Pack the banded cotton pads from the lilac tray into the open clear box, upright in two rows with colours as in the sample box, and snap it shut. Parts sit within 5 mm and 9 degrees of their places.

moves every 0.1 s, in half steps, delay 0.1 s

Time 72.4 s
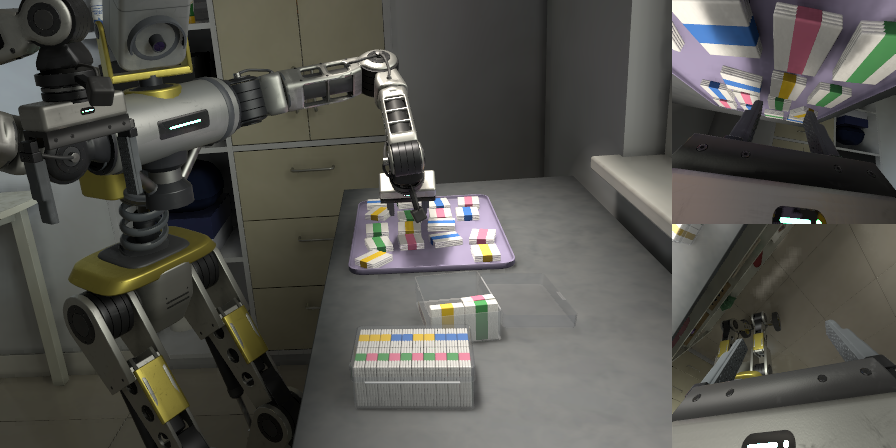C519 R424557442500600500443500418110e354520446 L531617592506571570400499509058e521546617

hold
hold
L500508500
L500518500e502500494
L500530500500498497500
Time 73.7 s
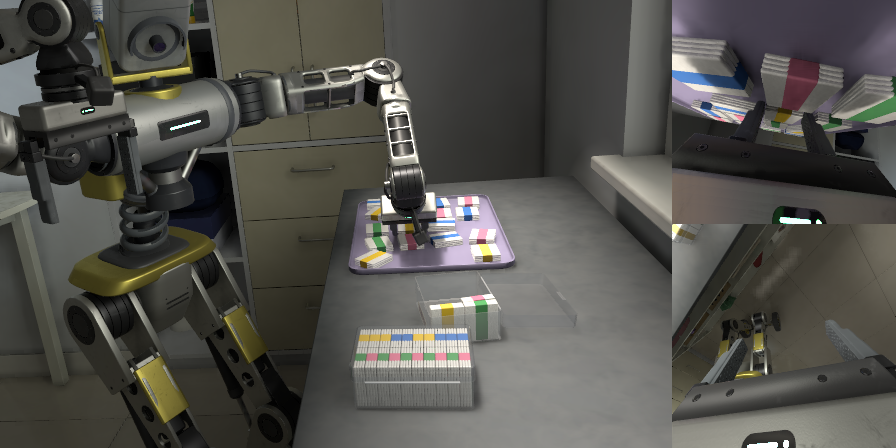C519 R424557442500600500443500418110e354520446 L531628592506571571400501508052e522550613

L500500500500500500485
hold
hold
L500500500
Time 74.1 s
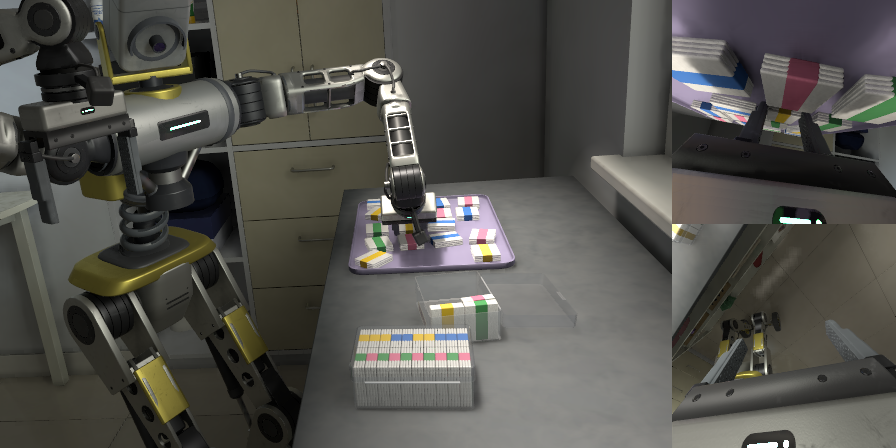C519 R424557442500600500443500418110e354520446 L531628592506571571400501508040e522550613

hold
L500500500500500500497
hold
L500500500500500500496
L500500500500500500490
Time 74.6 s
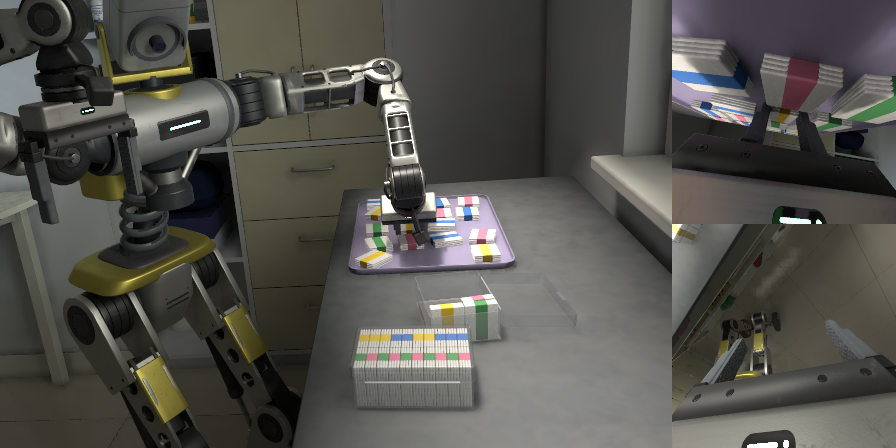C519 R424557442500600500443500418110e354520446 L531628592506571571400500508036e522550613

hold
L500498500500500500505
L500496500
hold
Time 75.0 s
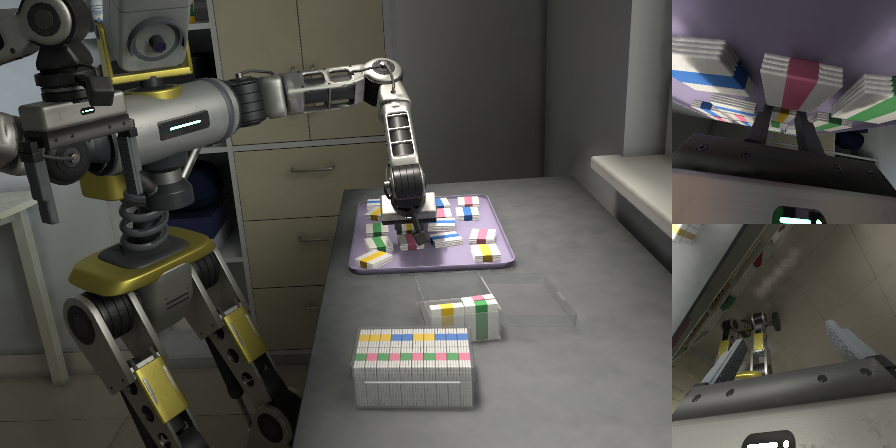C519 R424557442500600500443500418110e354520446 L531628592506571571400500508037e522550613

L500500500500500500497
hold
L500494497498500499509
L500484490496500499500
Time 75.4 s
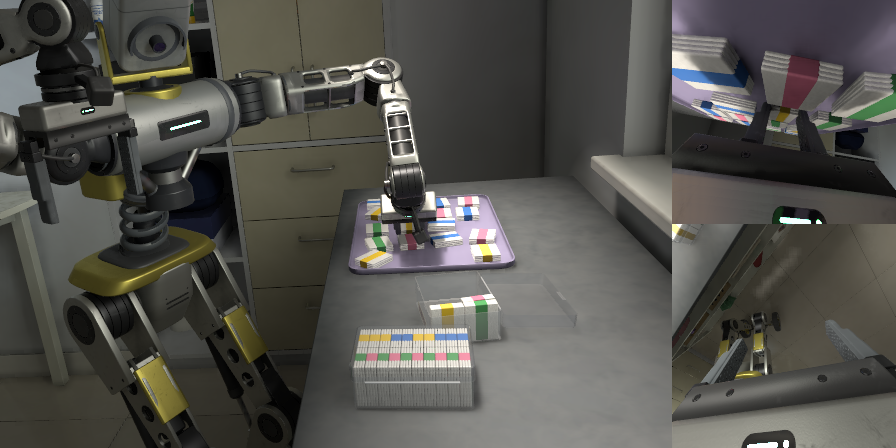C519 R424557442500600500443500418110e354520446 L531627591506571570400501508036e522549613

L501472481492500501500
L501478486
L499490494497500500500
hold
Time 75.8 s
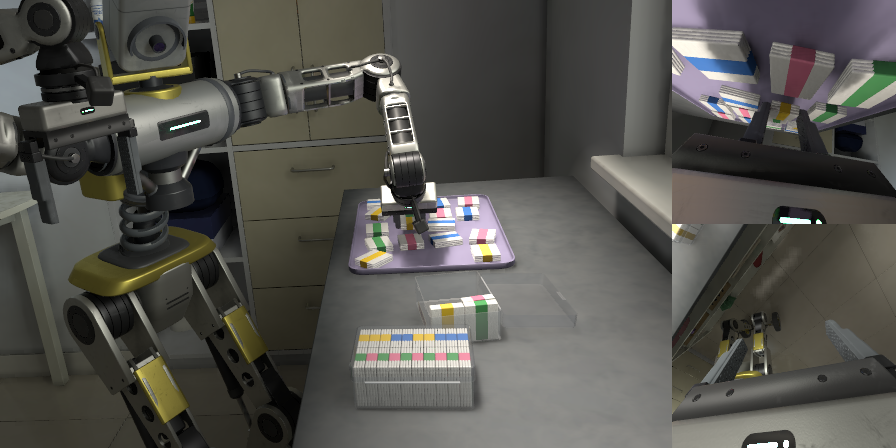C519 R424557442500600500443500418110e354520446 L531623589506574567400501508038e522547614

hold
L499492494497500500500
L499480487494500501500
L501460471487500501500
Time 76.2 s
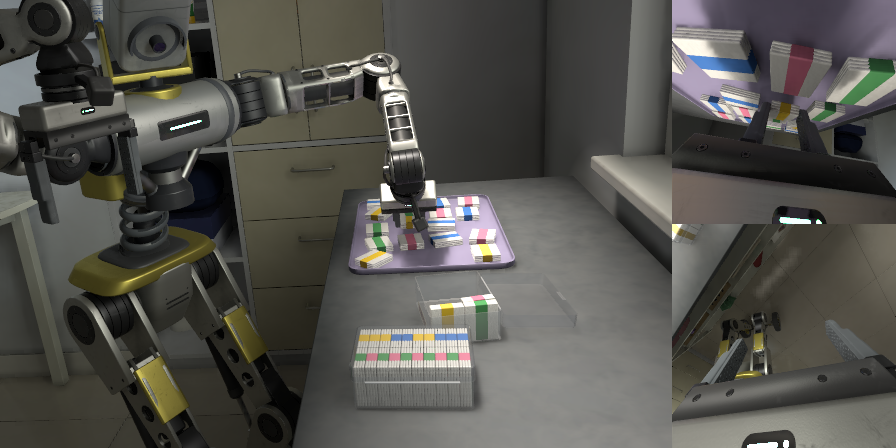C519 R424557442500600500443500418110e354520446 L531621587506575566400501508038e522546615

L502446457480498500500
L500438441473498500500
L501438430469498502500
L503448428467498501500
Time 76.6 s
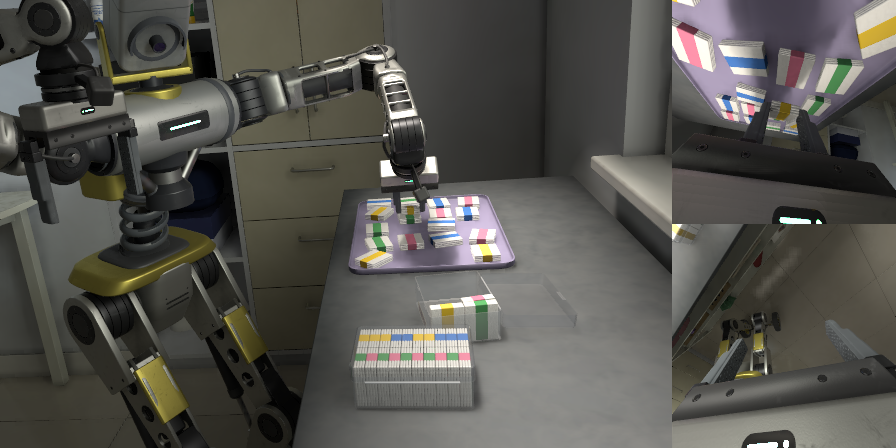C519 R424557442500600500443500418110e354520446 L531610577505585552400501507038e521543617

L501462430467498501500
L501470430467498501500
L501472427467498501500
L500478424466498500500
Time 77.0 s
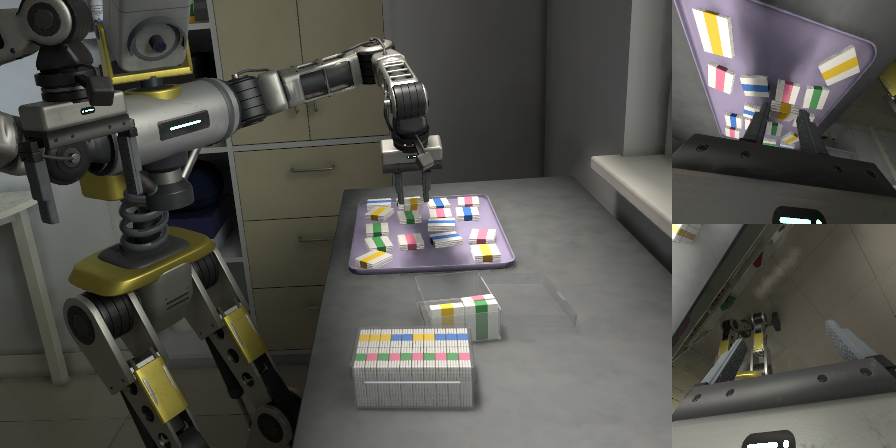C519 R424557442500600500443500418110e354520446 L532601561503595530400502505038e521539616

L502482422464498502500e500490493
L503488424464498502500e501496491
L502492425464498502500
L501496427466498500500
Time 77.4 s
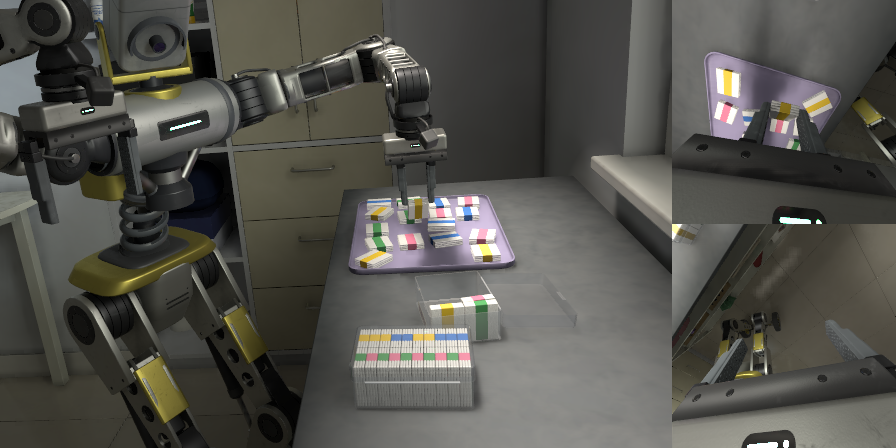C519 R424557442500600500443500418110e354520446 L532597542502600500400502502038e521539613

L501500427466498500500
L502502425466498500500
L500502424464498502500
L500504424464498502500
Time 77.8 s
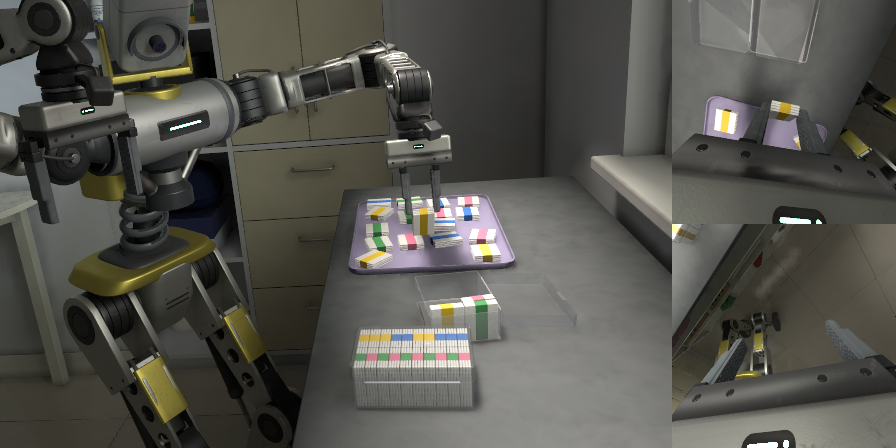C519 R424557442500600500443500418110e354520446 L532597525502597475400502500038e522542611

L502506422463498500500
L502506425466498500500
L501506430467498501500e504518488
L501508427466498500500e504520481
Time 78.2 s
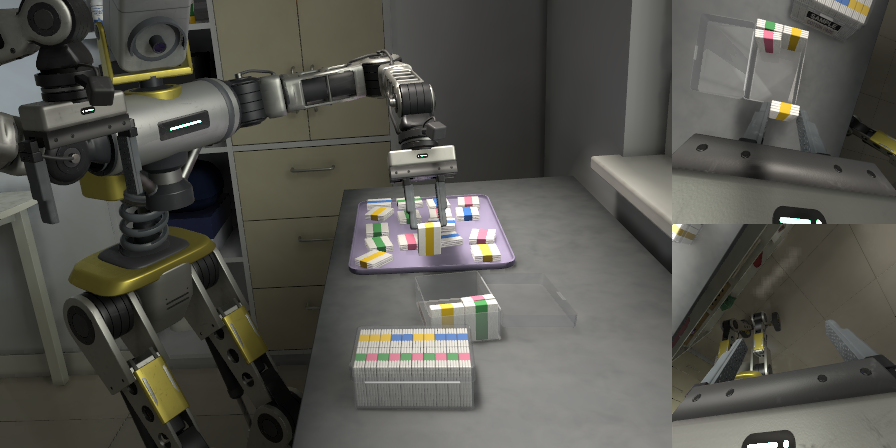C519 R424557442500600500443500418110e354520446 L532598509502587450400501498038e523547608

L501510427466498500500e504526481
L501508434468500499500
L500506448474500501500
L501504468484500501500
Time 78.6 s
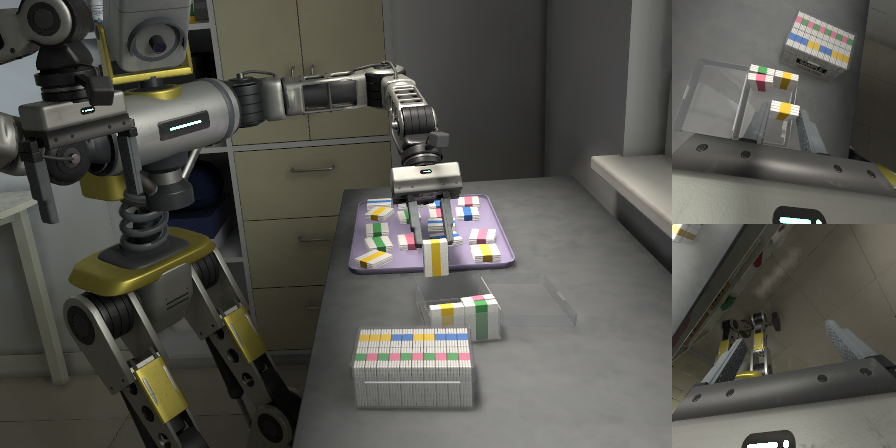C519 R424557442500600500443500418110e354520446 L533600495502573432400500498038e524552603

L501502486493498500500
L501500496
hold
hold
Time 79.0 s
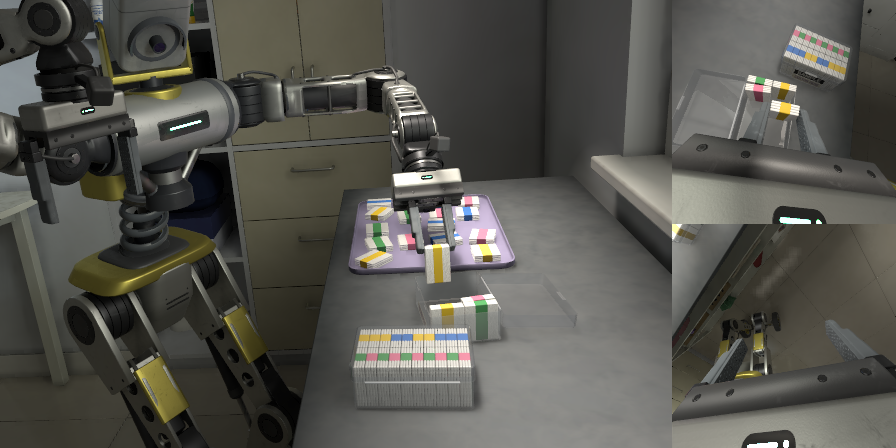C519 R424557442500600500443500418110e354520446 L533600493502571430400500497038e524553603

L500504493
L500510483
L499518467504500501500
L499524460507500500500
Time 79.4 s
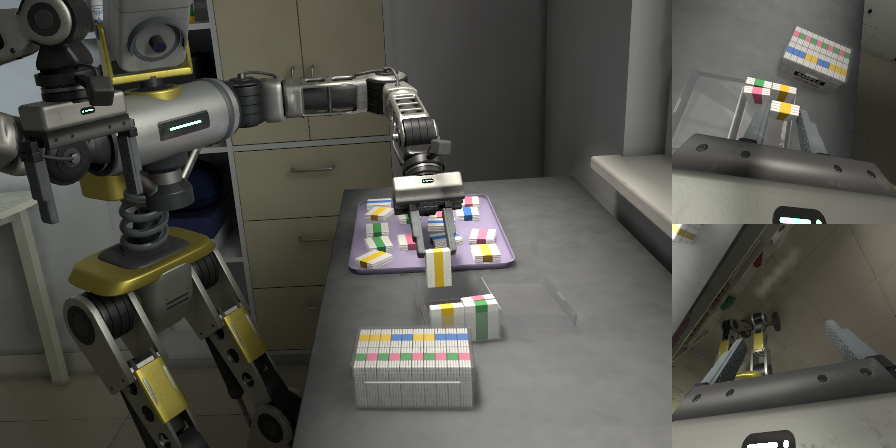C519 R424557443500600500443500418110e354520446 L533603489502572431400500497038e524554598

L499530460
L502534467503500500500
L503536472
L501534478
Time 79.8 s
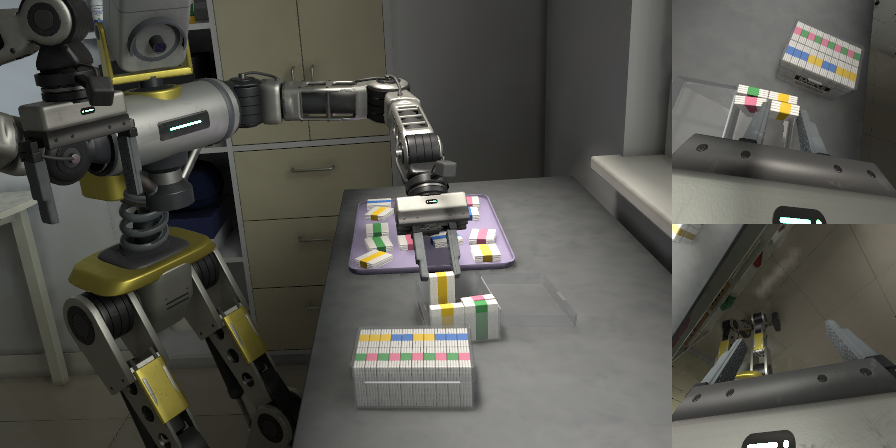C519 R424557442500600500443500418110e354520446 L533610481502574433400500497038e524557589

L501524486
L500512493
hold
hold
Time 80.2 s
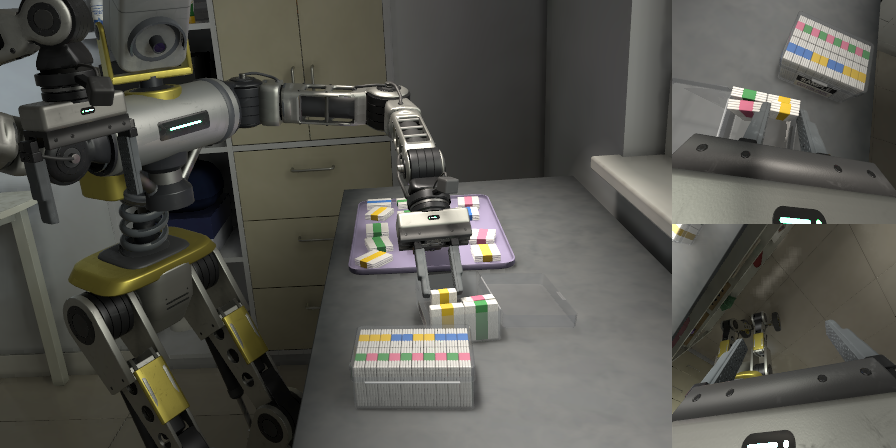C519 R424557442500600500443500418110e354520446 L533613479502574433400500497038e523559586

L500500500500500500520
hold
hold
hold
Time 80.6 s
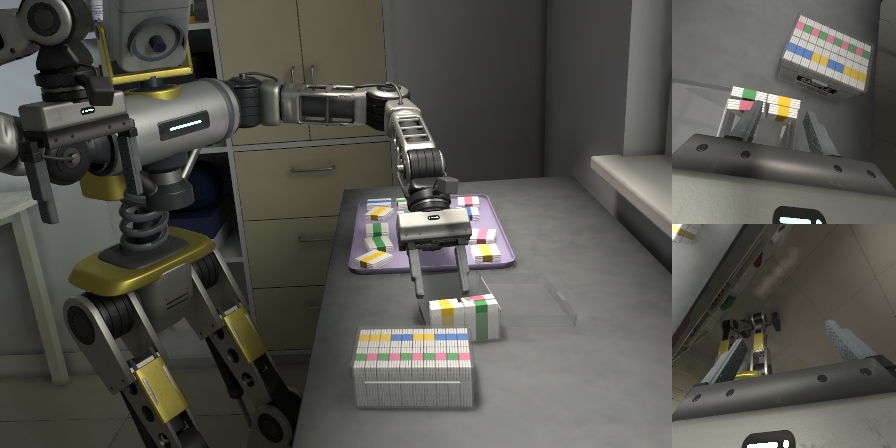C519 R424557442500600500443500418110e354520446 L533613479502574433400500497058e523559586

L500498500
L500488500
L502476501499498502500
L503466510500492507500
L508464520501484516500
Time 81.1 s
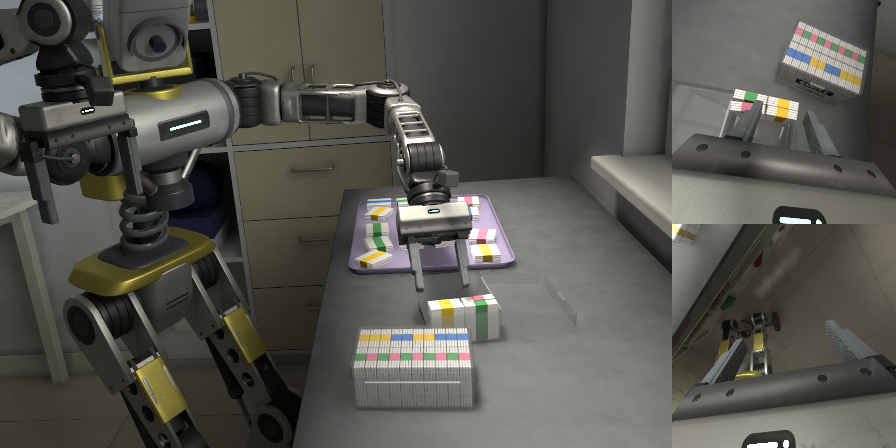C519 R424557442500600500443500418110e354520446 L533610479502574432400499496058e523558587

L512474528499478522500
L512490531500474524500
L514498532501474526500
L514498532501474526500e501492530
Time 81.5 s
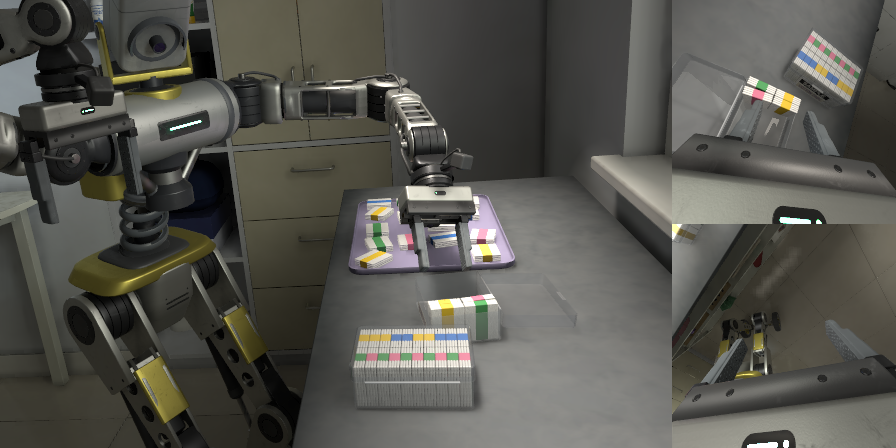C519 R424557442500600500443500418110e354520446 L536605486502574433405480476058e524556594

L513498534501474526500
L513498534500474527500
L513498534500474527500
L513498534500472524500
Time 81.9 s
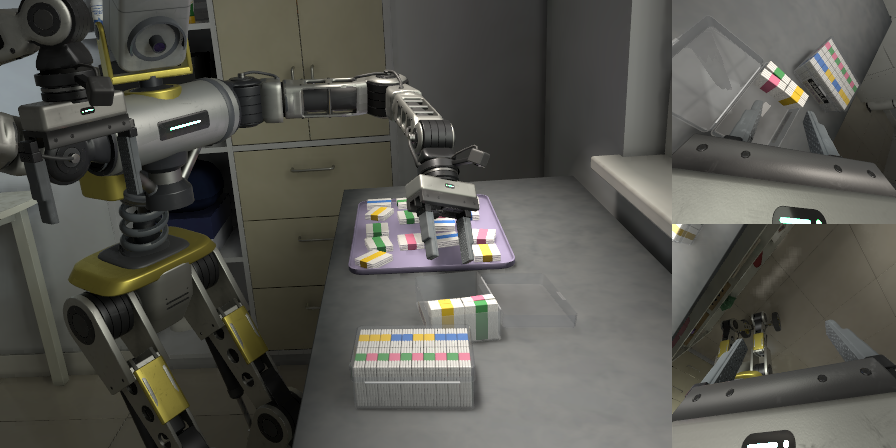C519 R424557442500600500443500418110e354520446 L539605494500574433418462458058e524555601

L514498532500472524500
L514498532501474526500
L513500534501474526500
L511500533500474524500
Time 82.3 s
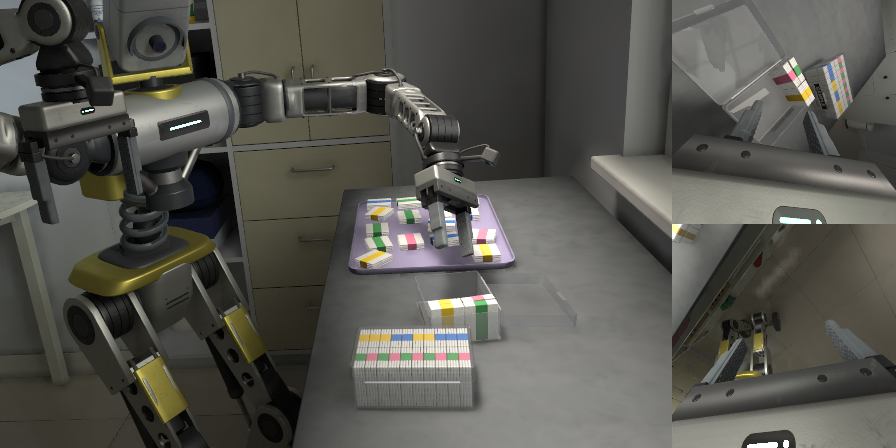C519 R424557442500600500443500418110e354520446 L542604501500575433437448442058e523555607

L514500532500474524500
L514498532501474526500
L513500534500474527500
L513500534500474527500
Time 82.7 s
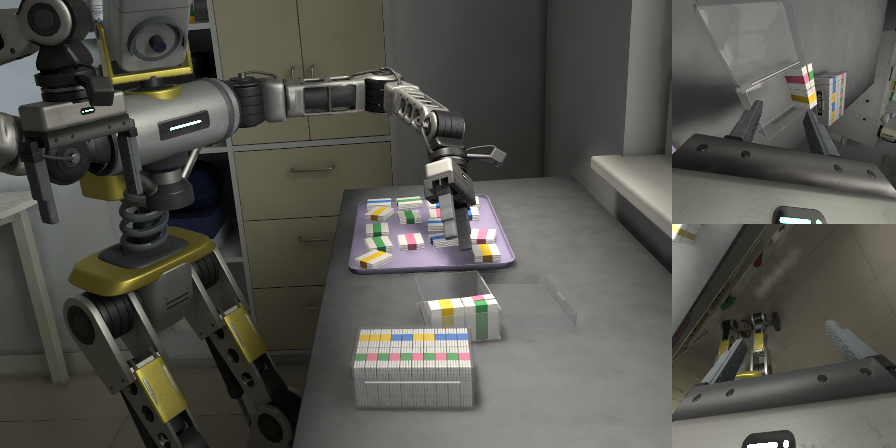C519 R424557442500600500443500418110e354520446 L544604508498574433461438432058e522555613

L514500532501474526500
L514498532500474524500
L515498533500474524500
L513500534501474526500
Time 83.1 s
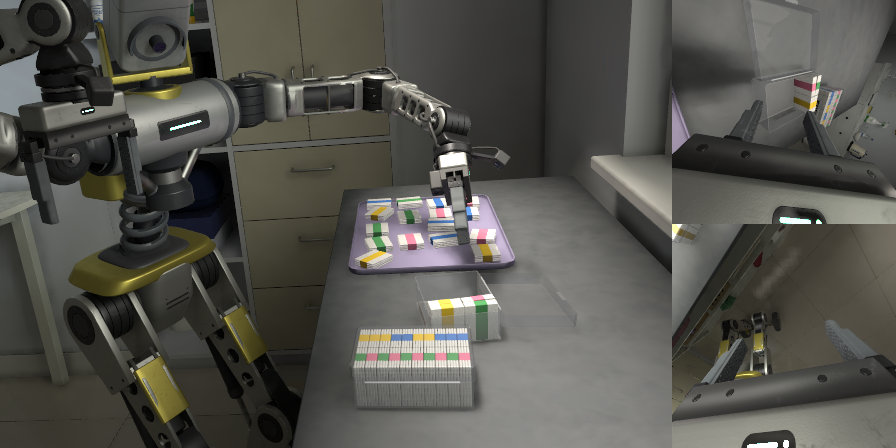C519 R424557442500600500443500418110e354520446 L548604516497574433488433427058e521555619

L514502532501474526500
L514502532500474524500
L513502534500474524500
L513504534501472526500
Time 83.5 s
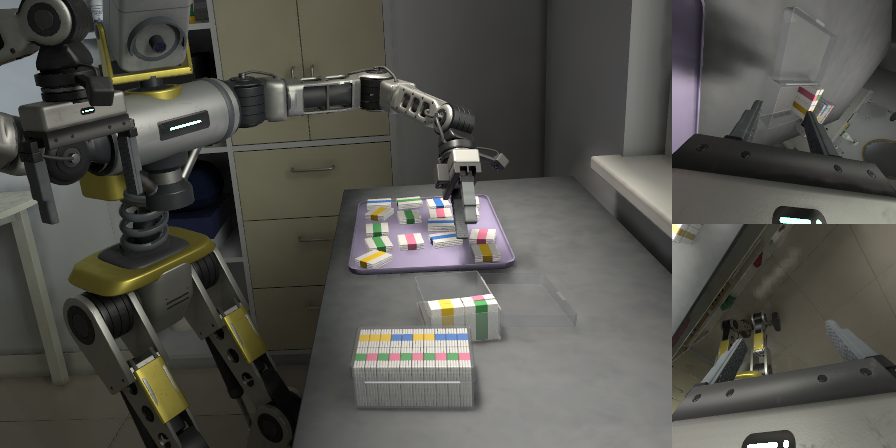C519 R424557442500600500443500418110e354520446 L550604523497574432516434427058e519555624

L514504532501472526500
L514506532501474526500
L513508534499474526500
L513508534500474524500
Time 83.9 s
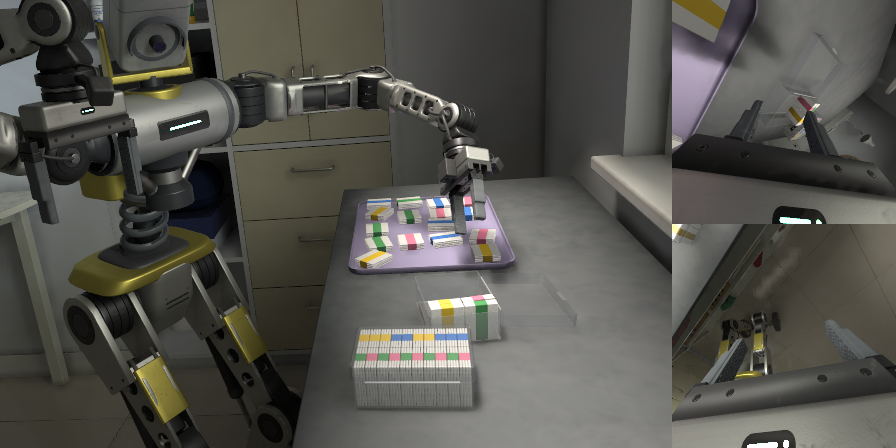C519 R424557442500600500443500418110e354520446 L553605529496573432540439432058e518555627

L514508532501474526500
L514510532501474526500
L513512534500474524500
L513512534500474524500e490496517
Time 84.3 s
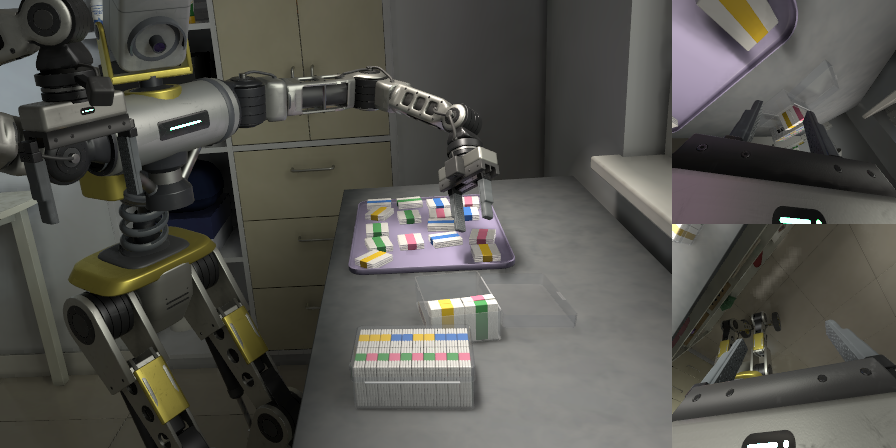C519 R424557442500600500443500418110e354520446 L556607537496573431564449443058e516556631

L513512534500474527500e493494513
L513514534500474527500
L514514532501474526500
L514514532501472526500
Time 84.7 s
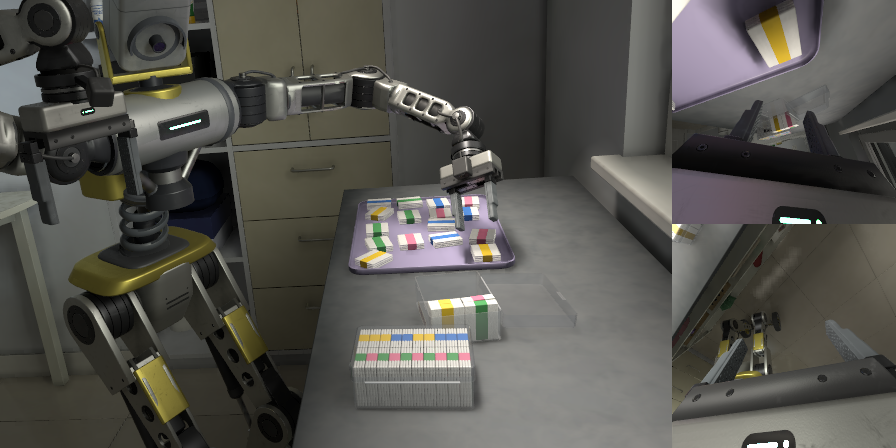C519 R424557442500600500443500418110e354520446 L559610545495572430585467460058e514555635

L513514534500472524500
L513516534500474524500
L514516532501474526500
L514518532501474526500
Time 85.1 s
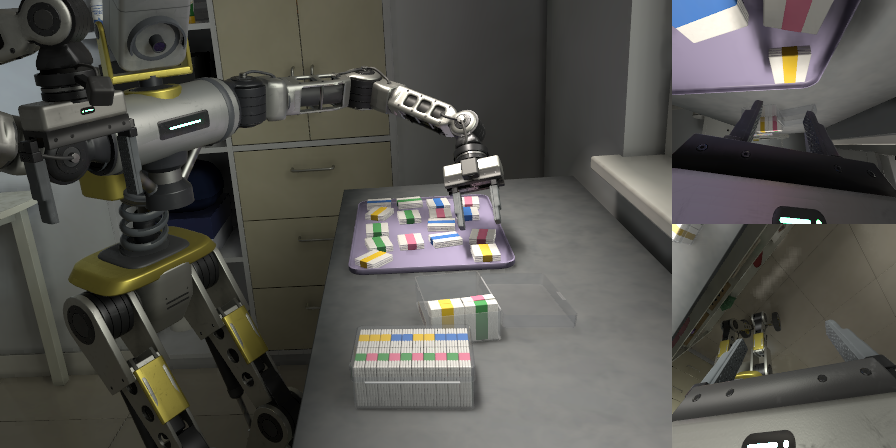C519 R424557442500600500443500418110e354520446 L562614552496571430597485479058e512556637

L512516531501476523500
L509514526500480520500
L506510516501486513500
L504506508500494507500
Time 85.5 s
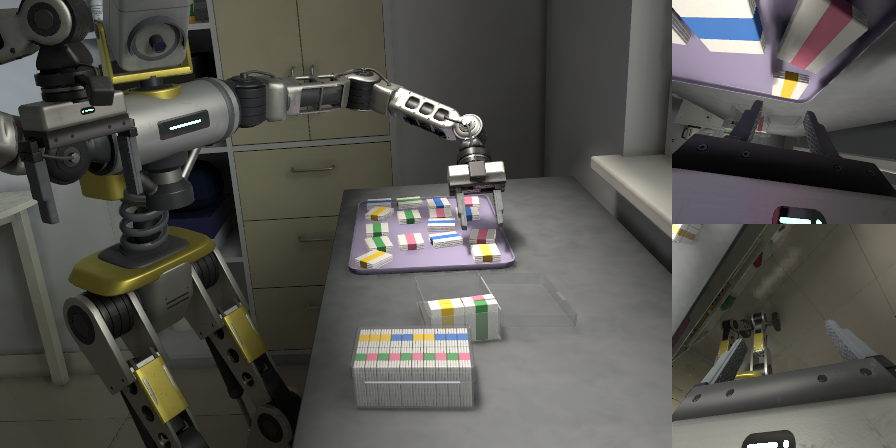C519 R424557442500600500443500418110e354520446 L564617558496571429600499494058e511556638

L503502502499498502500
hold
hold
hold
L500506500
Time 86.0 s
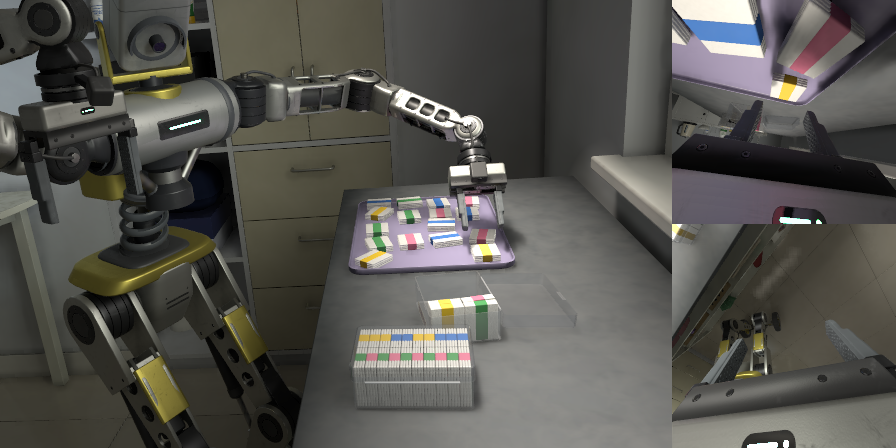C519 R424557442500600500443500418110e354520446 L565617558496570429600500495058e511557638

L500514500
L500528497
L500538497
L500538497503500500500
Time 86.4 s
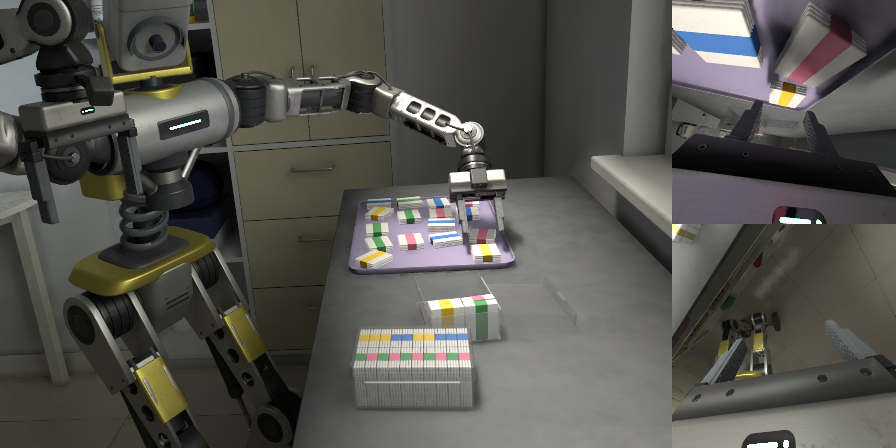C519 R424557442500600500443500418110e354520446 L564621558496570429600500495058e512558637

L500532500503500500494
L500522500500500500500
L502512501
hold
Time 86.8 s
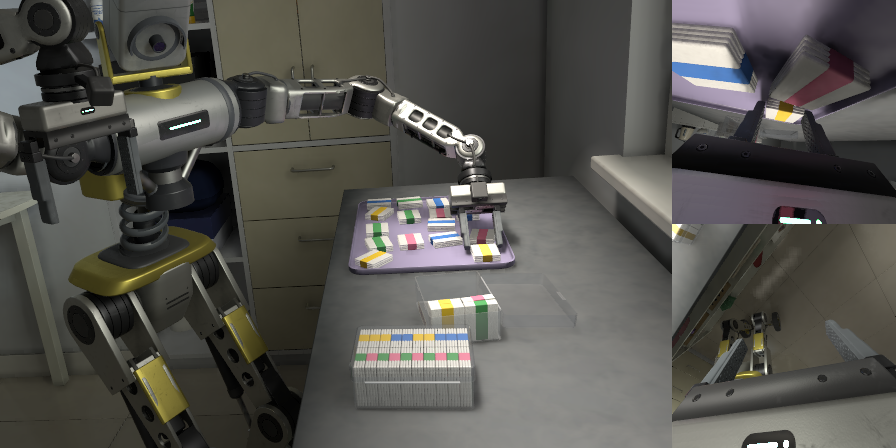C519 R424557442500600500443500418110e354520446 L565628558496571430600500495052e513560635

hold
L500500500500500500485
hold
hold
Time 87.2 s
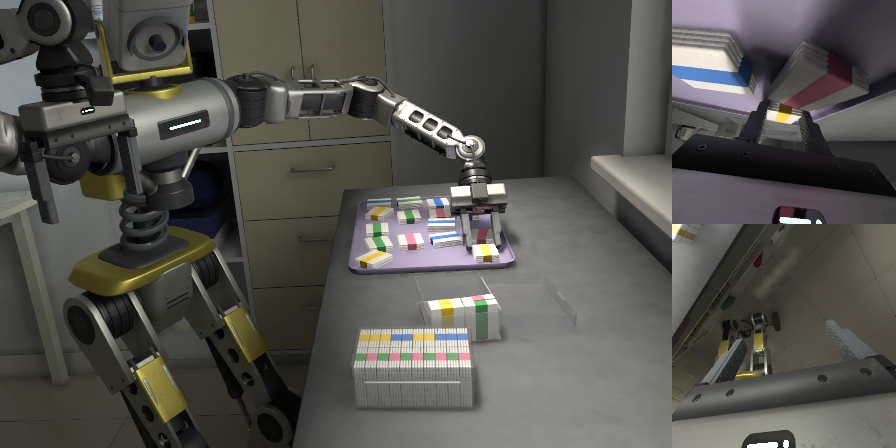C519 R424557442500600500443500418110e354520446 L565628558497571429600500495040e513560635

hold
hold
hold
L498488499
L498472499
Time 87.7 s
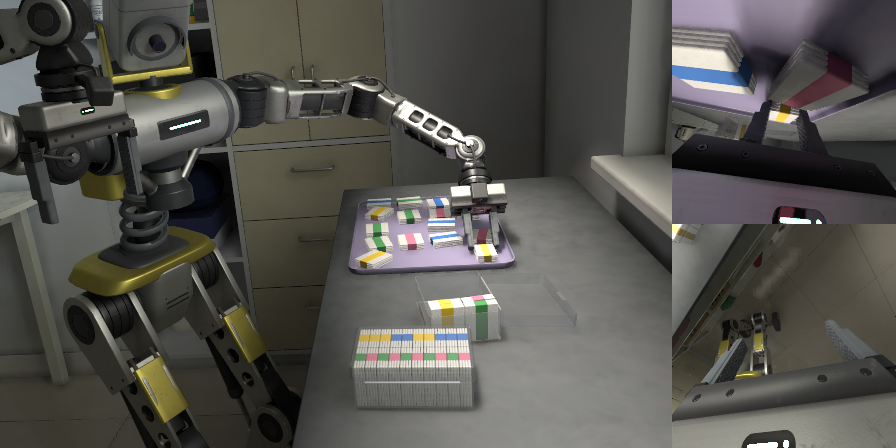C519 R424557442500600500443500418110e354520446 L565628558496571430600500495038e512560636

L499448494501506496500
L495432489500512490500
L491440481500518483500
L488456476499522477500
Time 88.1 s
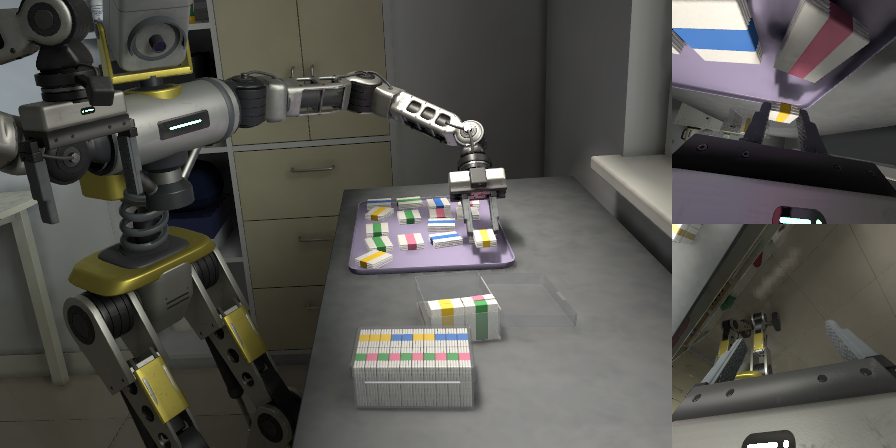C519 R424557442500600500443500418110e354520446 L564616556496571430599494489038e511556638

L487466473499526474500
L487470473500528473500
L485472472500528473500
L485472472500526473500
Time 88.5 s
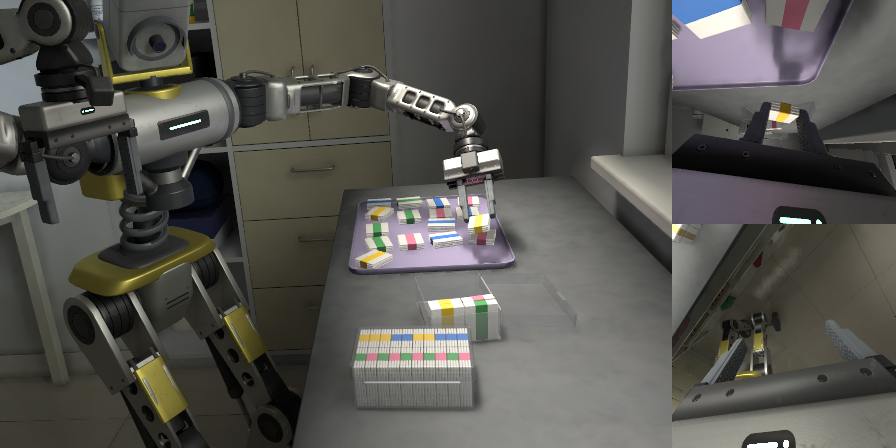C519 R424557442500600500443500418110e354520446 L561609551496572431592475470038e512555638

L486474475499526474500
L487476473499526474500
L487478473500526473500
L485478472500528473500
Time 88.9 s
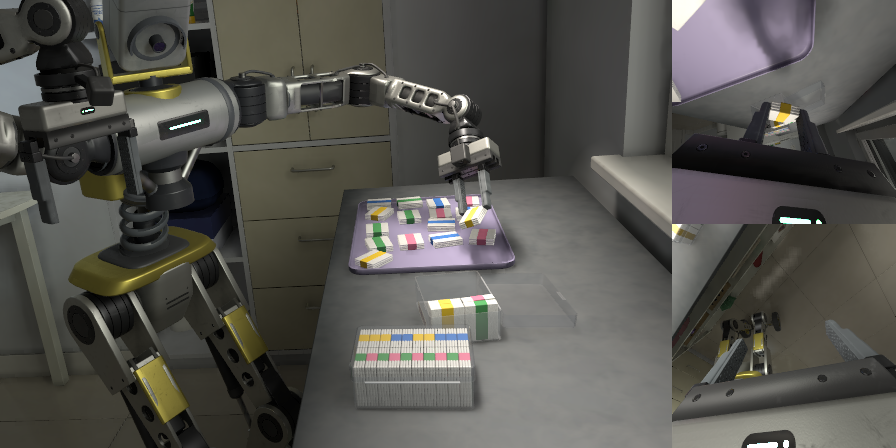C519 R424557442500600500443500418110e354520446 L558603545497572431577458453038e512554636

L486482475499526474500
L486486475500526476500e506490492
L487486473500526473500
L485488472500526473500
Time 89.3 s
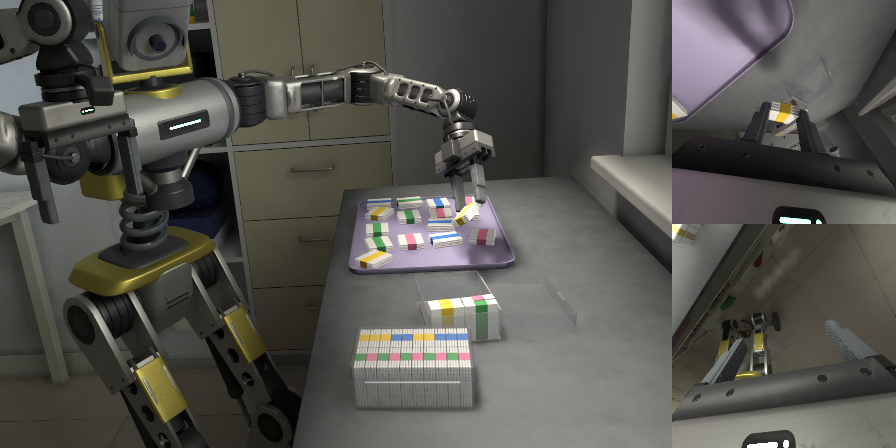C519 R424557443500600500443500418110e354520445 L555599539498573431556444439038e514552634

L486490475499526474500
L487492473499526474500
L487494473501526474500
L487494473501526474500
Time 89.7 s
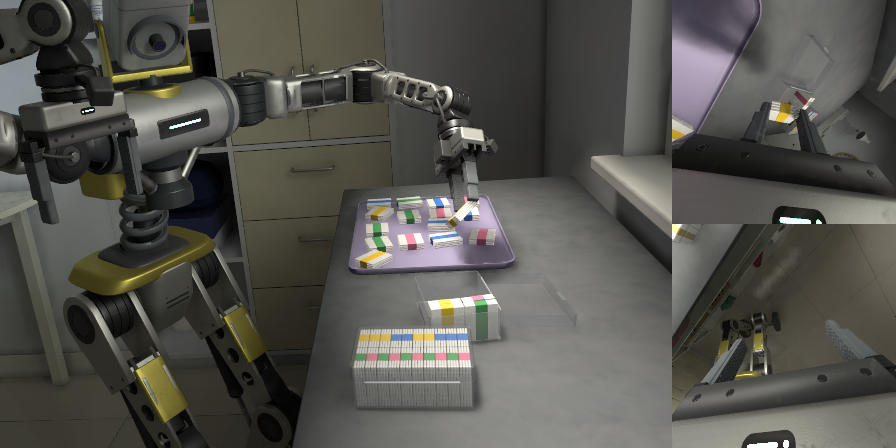C519 R424557443500600500443500418110e354520445 L552597533499573432530435430038e515552632

L486496475499528474500
L486498475499528474500
L487500473499526474500
L487500473500524473500
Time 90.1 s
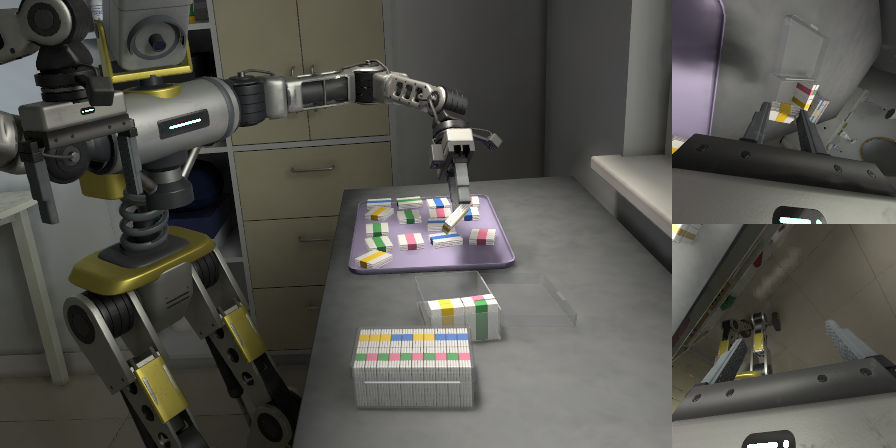C519 R424557442500600500443500418110e354520445 L549596527499573432502432427038e517552629

L486500475500526473500
L486500475499526474500
L487502473500526476500
L487502473501526474500
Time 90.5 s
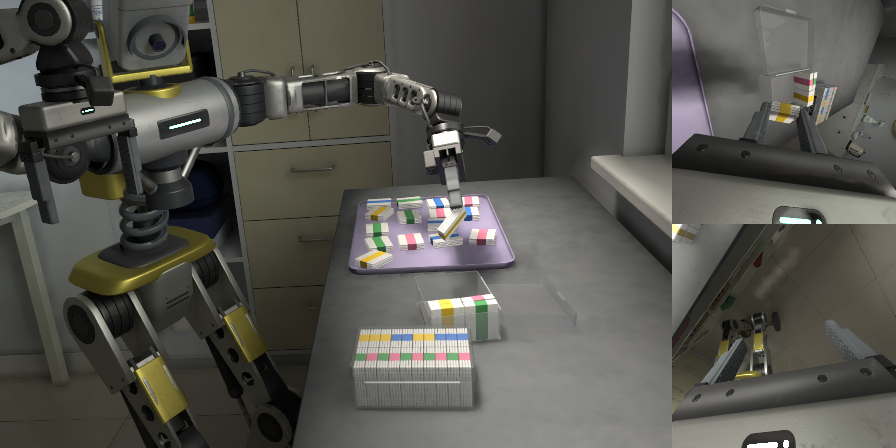C519 R424557442500600500443500418110e354520445 L546596522500573431474434430038e518553625

L486502475500526473500
L486502475499526474500
L486504475499526474500e507496483
L487504473500526473500
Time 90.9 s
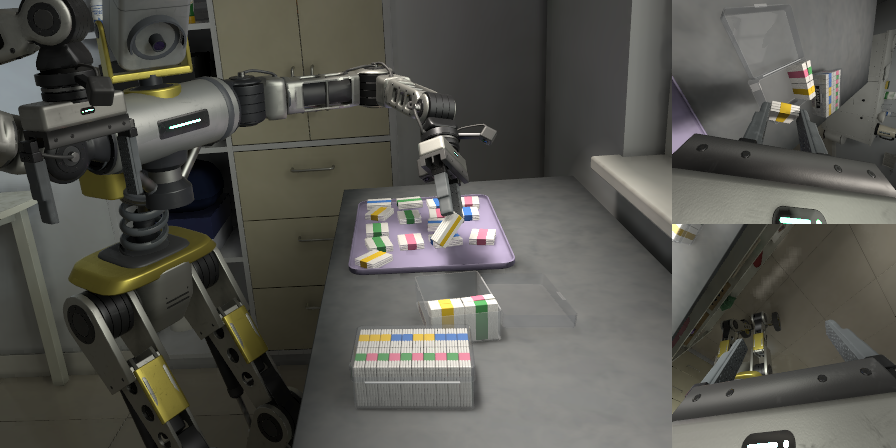C519 R424557443500600500443500418110e354520446 L543597516501573431448442438038e520553622

L487502473500526473500
L487502473499526474500
L486504475500528476500
L486504475501526474500
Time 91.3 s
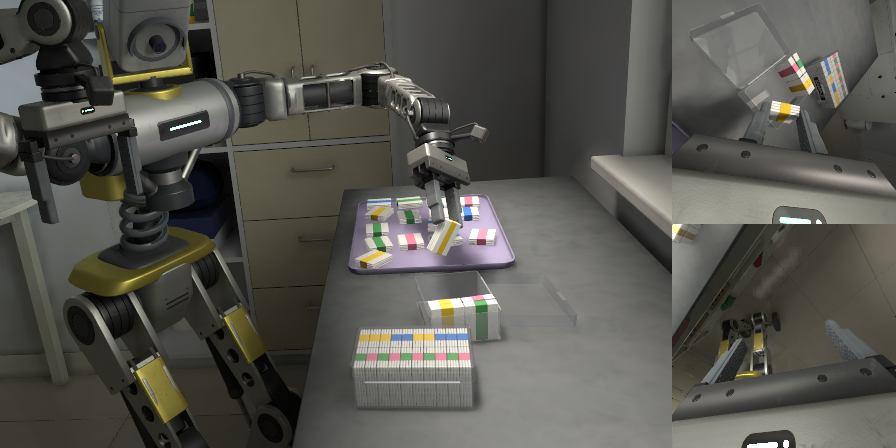C519 R424557442500600500443500418110e354520446 L540598510502572431425455451038e521553617

L487504473500526473500
L487504473500526473500
L486506475499526474500
L486506475499526474500
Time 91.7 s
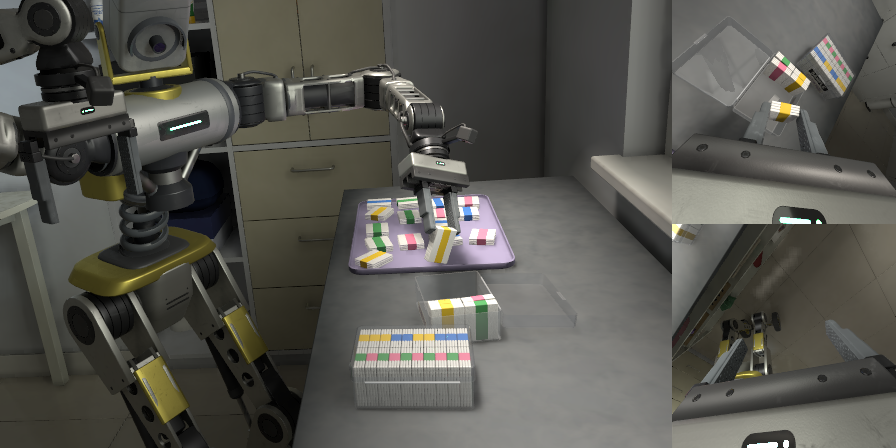C519 R424557442500600500443500418110e354520446 L537599504503572431409472468038e522554613

L487506473500526473500
L487504473500526473500
L488504476499524477500
L490504480500522480500
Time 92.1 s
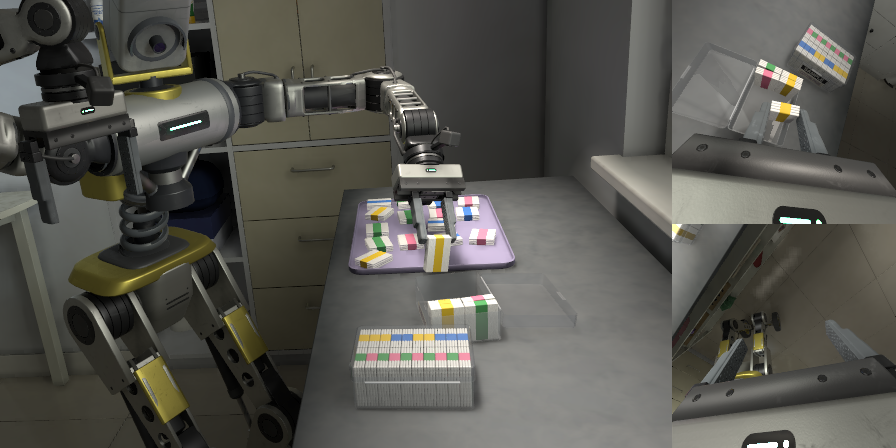C519 R424557442500600500443500418110e354520446 L534600499503571430402489485038e523554609

L492504487501514486500
L496502495500506493500
L498500499
hold
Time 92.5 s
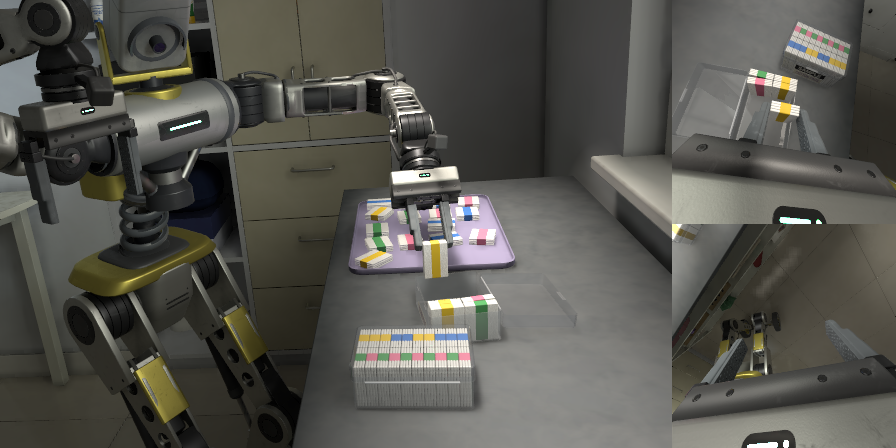C519 R424557442500600500443500418110e354520446 L532600496503571429400500496038e524554607

hold
L500506490
L500510480
L501518468
L502526460
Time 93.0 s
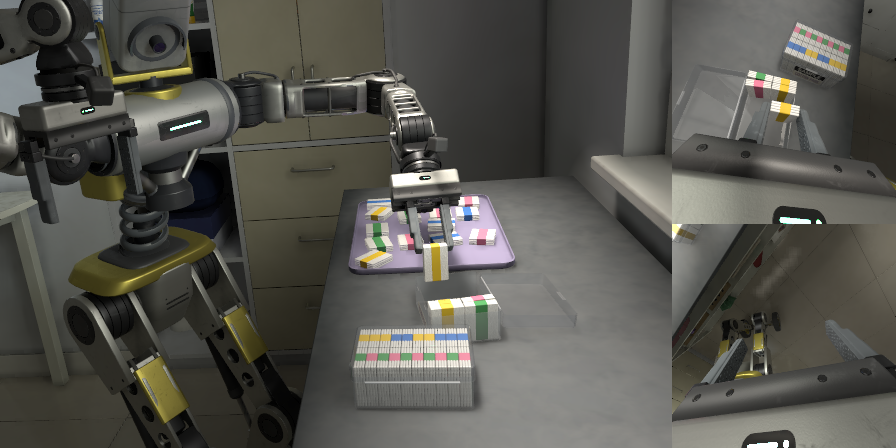C519 R424557442500600500443500418110e354520446 L532601494503571429400500496038e524555604

L502532460e502510457
L501534464e500510463
L501534471
L501534478
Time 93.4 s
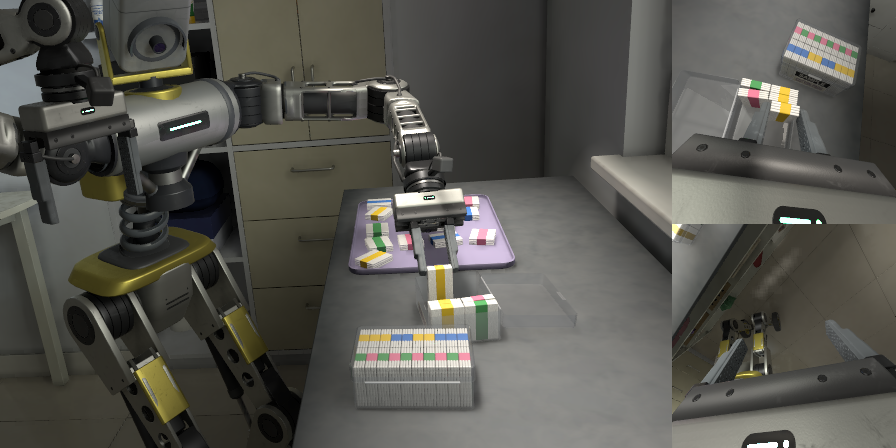C519 R424557442500600500443500418110e354520446 L533608486503571430400500496038e524558595

L502522487
L500510493
L500504497
hold
